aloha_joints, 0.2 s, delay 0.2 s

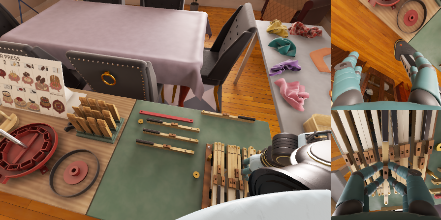R joints 47 113 -111 137 47 -39 -3, 151 -395 105, 0 0 -100, 71 70 0, 7, tips 19 -12 130, 19 11 131, -19 10 131, -19 -11 130. L joints 115 98 -100 123 -85 104 -64, 338 407 371, 0 0 -100, 0 -100 0, 112, tips 19 66 131, 19 -66 131, -19 -66 131, -19 66 131. Torso joints 836. Base. Camera 119 -31 729, 56 -25 -79, -41 -91 0
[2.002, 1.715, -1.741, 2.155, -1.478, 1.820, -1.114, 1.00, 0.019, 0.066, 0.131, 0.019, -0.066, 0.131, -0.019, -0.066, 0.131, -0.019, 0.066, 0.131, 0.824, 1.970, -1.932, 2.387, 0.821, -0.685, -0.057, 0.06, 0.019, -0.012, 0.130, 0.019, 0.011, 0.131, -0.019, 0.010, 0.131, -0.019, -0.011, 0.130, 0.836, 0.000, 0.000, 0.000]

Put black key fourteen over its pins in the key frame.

[2.002, 1.716, -1.742, 2.155, -1.479, 1.819, -1.115, 1.00, 0.019, 0.066, 0.131, 0.019, -0.066, 0.131, -0.019, -0.066, 0.131, -0.019, 0.066, 0.131, 0.714, 2.052, -1.903, 2.272, 0.961, -0.511, -0.409, 0.00, 0.019, -0.006, 0.128, 0.019, 0.003, 0.127, -0.019, 0.002, 0.127, -0.019, -0.004, 0.128, 0.836, 0.000, 0.000, 0.000]
